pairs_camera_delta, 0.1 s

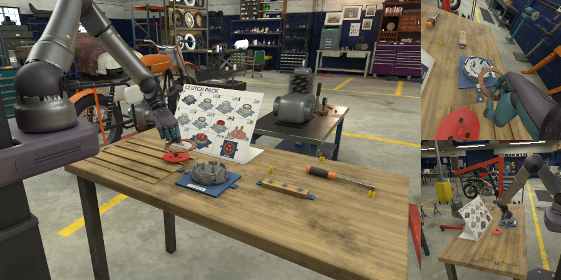R -129 8 1095, 17 88 44, 43 33 -84, 6, tips 18 32 106, 18 62 108, 7 44 67, -10 41 60, -21 41 54. Base. Camera 489, 0 -94 -34

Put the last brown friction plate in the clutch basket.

position x=+77 y=+18 z=-22 rotation rx=-5.3 ry=+8.3 rz=+5.1 grip=-6 thumb thumb_x=+0 thumb_y=+3 thumb_z=-1 index index_x=+0 index_y=-5 index_z=-3 middle middle_x=+0 middle_y=+0 middle_z=+0 ring ring_x=+0 ring_y=-1 ring_z=+0 little little_x=+0 little_y=+0 little_z=+0 | base forward=+0 left=+0 turn_left=+0.0
